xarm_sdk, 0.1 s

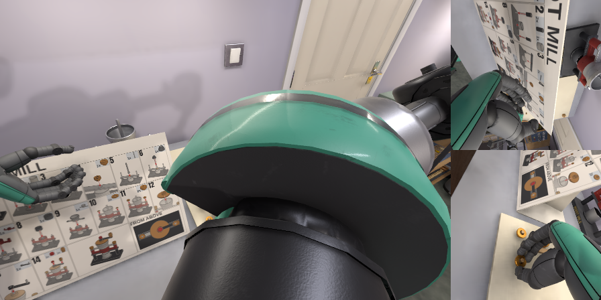R 130 -447 25, 1 1 -100, 92 40 2, 14, tips 14 30 125, 24 61 126, 6 57 125, -10 41 59, -22 41 53. L 419 -286 283, -27 -95 -17, 1 -18 98, 30, tips 15 -24 124, 21 -69 126, 4 -69 125, -12 -70 122, -28 -72 109. Base. Head -73 38. Camera 44 -83 565, 20 -76 -62, -96 -29 4
right.set_servo_cartesian([130.5, -446.6, 25.1, 179.1, -0.1, 113.5])
right.set_gripper_position(121)
right.move_thumb(14.1, 29.9, 124.6)
right.move_index(23.7, 60.6, 126.0)
right.move_middle(5.7, 56.5, 125.4)
right.move_ring(-9.8, 41.1, 59.0)
right.move_little(-21.8, 41.1, 53.5)
left.set_servo_cartesian([419.1, -286.2, 283.4, 99.9, 3.5, -15.5])
left.set_gripper_position(263)
left.move_thumb(15.3, -24.3, 124.3)
left.move_index(20.9, -69.2, 125.6)
left.move_middle(4.1, -68.9, 125.4)
left.move_ring(-12.4, -69.8, 121.7)
left.move_little(-27.5, -72.0, 109.1)
base.move(0.0, 0.0, 0.0)
head.move(-73.3, 37.8)

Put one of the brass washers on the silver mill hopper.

right.set_servo_cartesian([130.5, -446.7, 26.8, 179.1, -0.1, 113.5])
right.set_gripper_position(1)
right.move_thumb(14.7, 36.3, 123.3)
right.move_index(22.9, 56.7, 124.8)
right.move_middle(6.6, 54.5, 125.2)
right.move_ring(-9.8, 41.2, 58.8)
right.move_little(-21.3, 40.4, 54.3)
left.set_servo_cartesian([419.3, -286.2, 283.4, 99.9, 3.5, -15.5])
left.set_gripper_position(264)
left.move_thumb(15.2, -24.4, 124.0)
left.move_index(20.9, -68.4, 125.1)
left.move_little(-27.5, -71.9, 109.1)
base.move(-0.1, -0.1, 0.0)
